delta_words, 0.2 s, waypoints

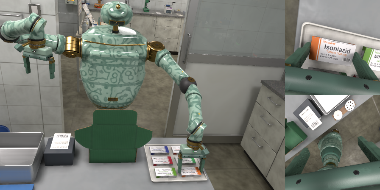R -404 450 991, 0 100 0, -96 0 28, 110. L 304 800 842, 2 97 -23, -99 -1 -13, 93. Base. Camera 822, 5 46 89, 99 -10 0

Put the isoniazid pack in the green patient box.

R left 1 away 1 tipaway 0 L up 40 close 4 B500500500
